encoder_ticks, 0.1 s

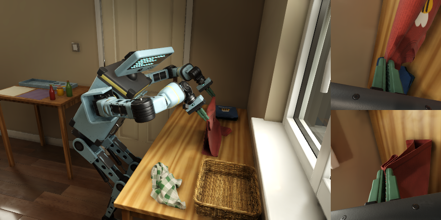R joints 137 33 -90 105 61 -82 -16, 628 -123 995, 69 0 -72, -72 -1 -69, 4. L joints 135 60 -88 108 66 -71 141, 631 317 992, 69 -1 -72, -72 0 -69, 3. Torso joints 311. Base. Camera 710 -1340 1508, -23 90 -37, 97 26 3
3606,2421,1029,3246,2746,1119,1865,4,3583,2734,1050,3279,2803,1241,3656,3,311,0,0,2048

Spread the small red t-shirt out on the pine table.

3589,2434,1024,3298,2743,1102,1898,0,3566,2760,1048,3328,2801,1229,3676,0,311,0,0,2048
